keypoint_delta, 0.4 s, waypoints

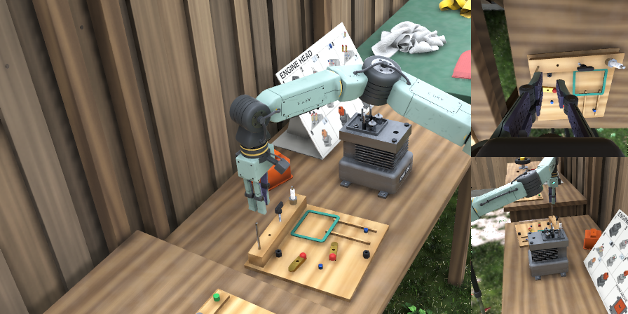R -40 913 1155, 1 100 0, 57 -1 82, 22. Base. Camera 1088, -6 56 83, 99 11 0

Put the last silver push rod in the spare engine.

R479511477498499500498500500 B500500500
